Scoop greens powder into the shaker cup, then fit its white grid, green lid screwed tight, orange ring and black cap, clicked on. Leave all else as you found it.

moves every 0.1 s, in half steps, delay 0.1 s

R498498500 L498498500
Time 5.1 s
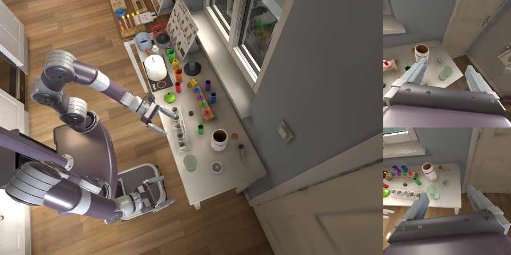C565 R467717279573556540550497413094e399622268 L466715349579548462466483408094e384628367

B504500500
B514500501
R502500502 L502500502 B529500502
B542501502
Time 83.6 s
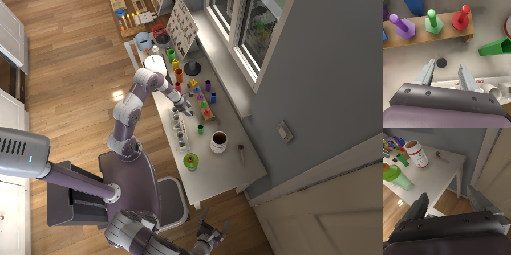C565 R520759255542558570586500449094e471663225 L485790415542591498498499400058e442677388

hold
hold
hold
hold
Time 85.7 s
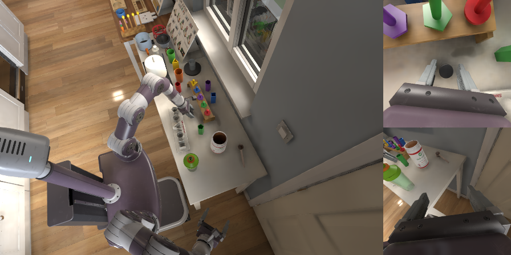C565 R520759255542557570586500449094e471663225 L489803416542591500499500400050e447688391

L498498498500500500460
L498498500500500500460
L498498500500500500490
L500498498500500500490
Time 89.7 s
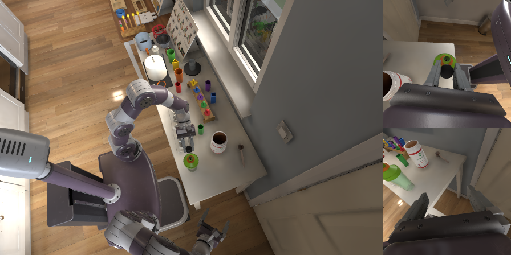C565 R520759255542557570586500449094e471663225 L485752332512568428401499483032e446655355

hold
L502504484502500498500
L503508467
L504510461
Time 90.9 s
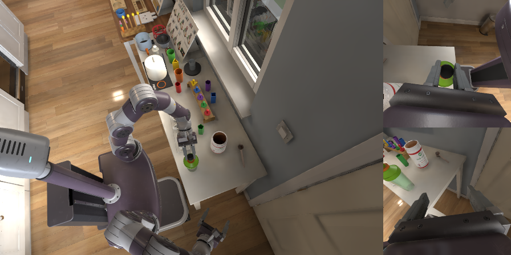C565 R520759255542557570586500449094e471663225 L487755322512569429401500483032e448655350

L499502496527500504500
L497504494531500506500
L497506494533500505500
L498506498531500506500
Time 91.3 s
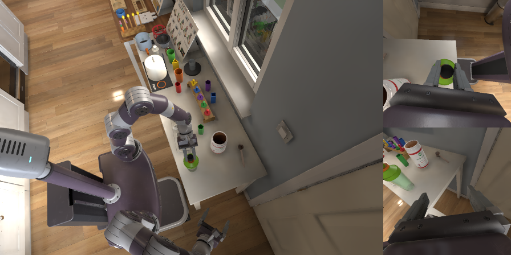C565 R520759255542557570586500449094e471663225 L487756321510582443401500483032e445651343

L498506500527500504500
L498506502518500501500
L498504502510500501500
hold
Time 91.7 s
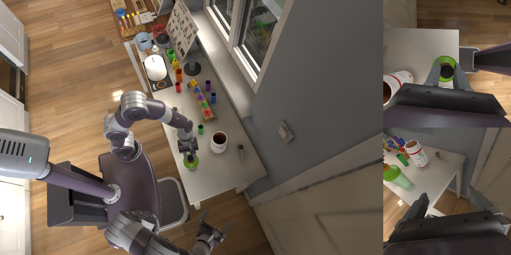C565 R520759255542557570586500449094e471663225 L487758321508590458401501483032e443649339

hold
L498506500
L498512500
L498518498
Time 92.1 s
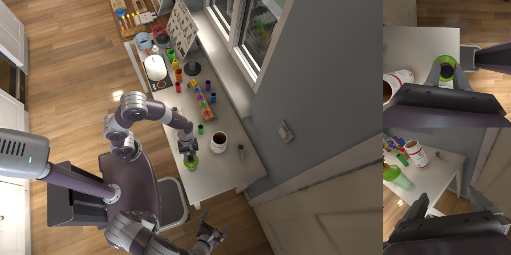C565 R520759255542557570586500449094e471663225 L487759321507591458401500483032e444650339

L498520498
L497526496
L497530494
L497532494
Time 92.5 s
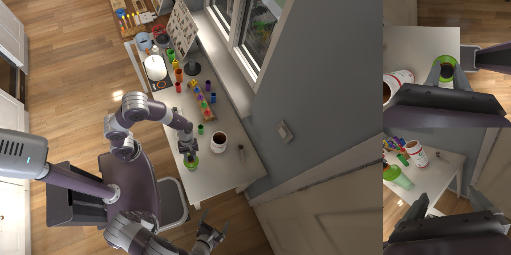C565 R520759254542557570586500449094e471663225 L488760321508591459401502483032e445650339

L497528494
L498514498
L496504499
L496496501
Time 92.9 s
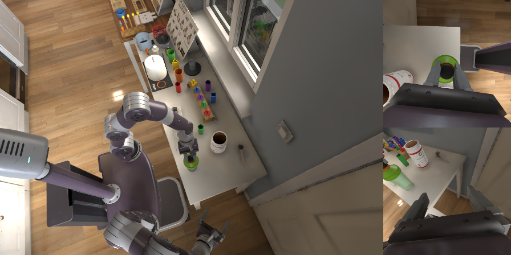C565 R520759255542557570586500449094e471663225 L488761321508591458401501483032e446651339

L496488503
L498484502
L498486502
L498492500
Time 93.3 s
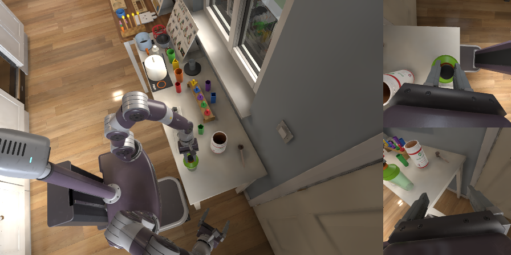C565 R520759255542557570586500449094e471663225 L487759321507591458401500483032e444650339

hold
hold
hold
hold
L498508500
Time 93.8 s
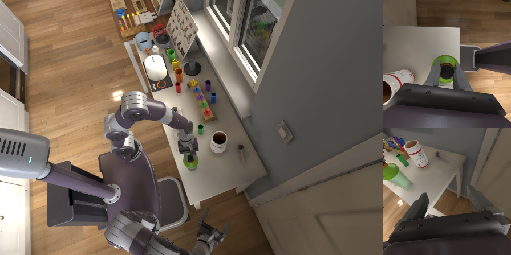C565 R520759255542557570586500449094e471663225 L487759321507591458401500483032e444650339

L496516501
L496514501
hold
hold
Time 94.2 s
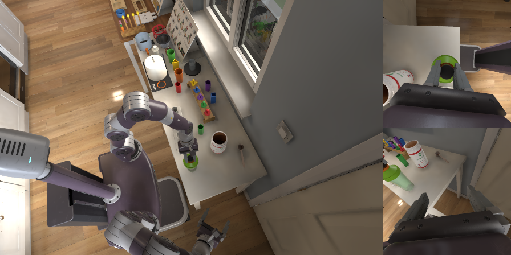C565 R520759255542557570586500449094e471663225 L487761321507591458401501483032e445651339

hold
L498502500500500500540
L498502500500500500540
L498500500500500500540
L498500500502500500540
L498502500502500500540
L498502502500500500540
L498502500500500500532
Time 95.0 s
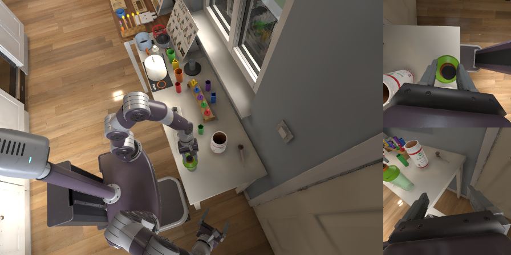C565 R520759255542557570586500449094e471663225 L487761321507591459401500483072e446651339

hold
hold
L498498502
L498494502
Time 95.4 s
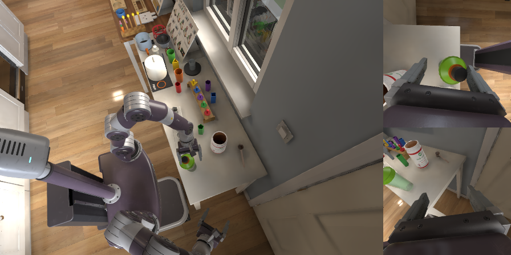C565 R520759255542557570586500449094e471663225 L487761321507591459401500483094e446651339

L498478500
L494458501
L470446504
L440442507
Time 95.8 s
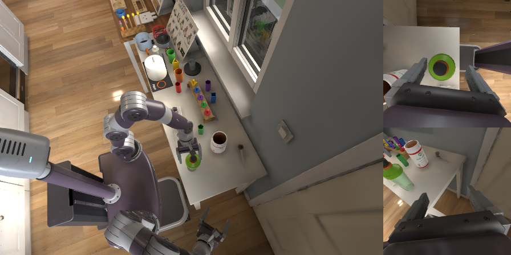C565 R520759255542557570586500449094e471663225 L487755321508591459401501483094e439647338

L418448508
L411460511
L423470509
L442480506
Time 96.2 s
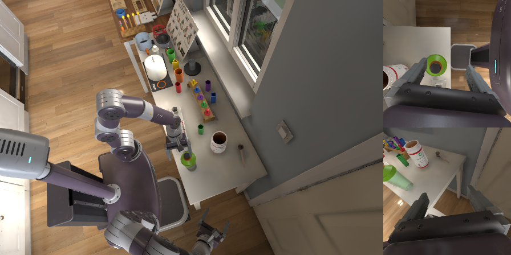C565 R520759255542557570586500449094e471663225 L470746323508591459401501483094e420641335

L468488503
L488496502
hold
hold
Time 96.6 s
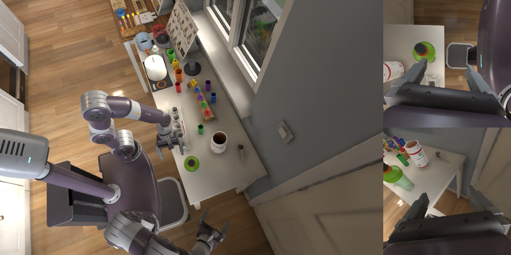C565 R520759255542557570586500449094e471663225 L465744323508591459401501483094e415641334

hold
hold
hold
hold
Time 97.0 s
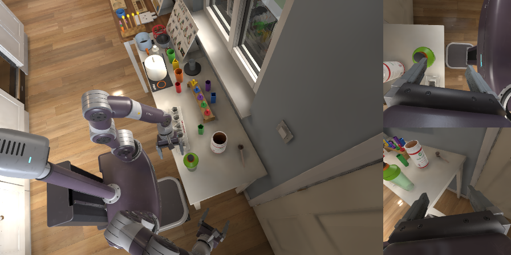C565 R520759255542557570586500449094e471663225 L465744323507591459401501483094e416641334

hold
hold
hold
hold
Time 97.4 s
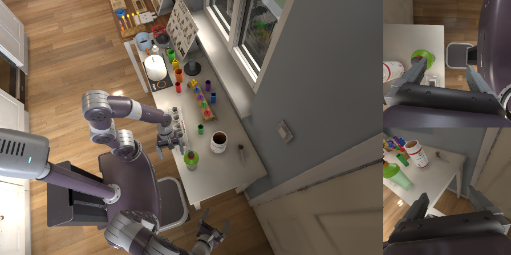C565 R520759255542557570586500449094e471663225 L465744323507591459401500483094e416641334

hold
hold
hold
hold
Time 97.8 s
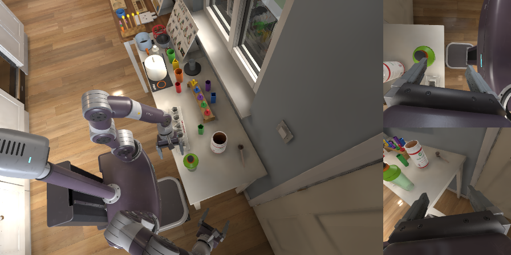C565 R520759255542557570586500449094e471663225 L465744323507591459401500483094e416641334

hold
hold
hold
hold
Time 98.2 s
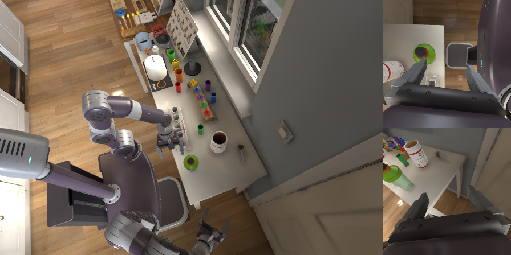C565 R520759255542557570586500449094e471663225 L465744323507591459401500483094e416641334

hold
hold
hold
hold
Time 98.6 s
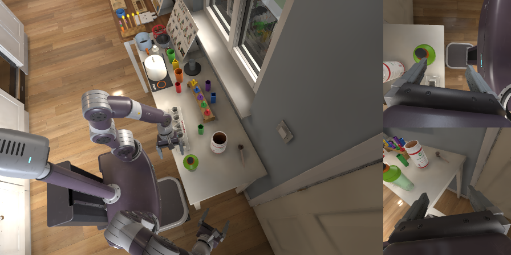C565 R520759255542557570586500449094e471663225 L465744323507591459401500483094e416641334

hold
hold
hold
hold
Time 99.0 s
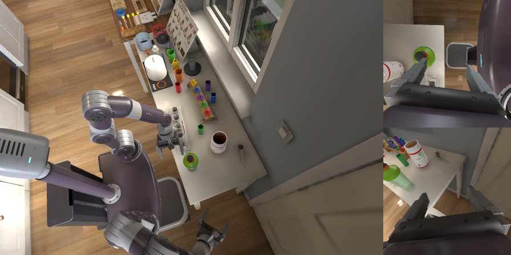C565 R520759255542557570586500449094e471663225 L465744323507591459401500483094e416641334

hold
hold
hold
hold
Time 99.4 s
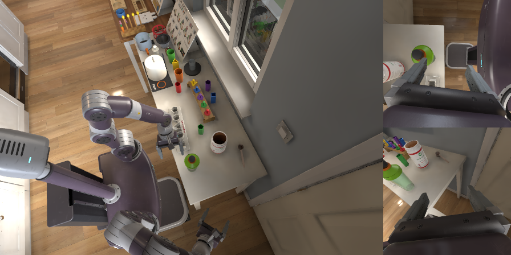C565 R520759255542557570586500449094e471663225 L465744323507591459401501483094e416641334

hold
hold
hold
hold
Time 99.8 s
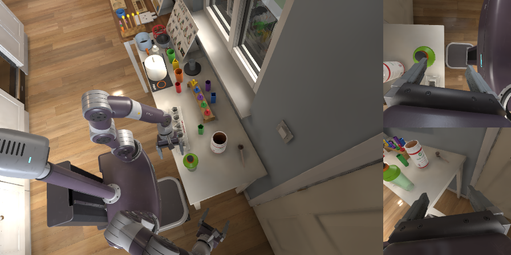C565 R520759255542557570586500449094e471663225 L465744323507591459401501483094e416641334

hold
hold
hold
hold
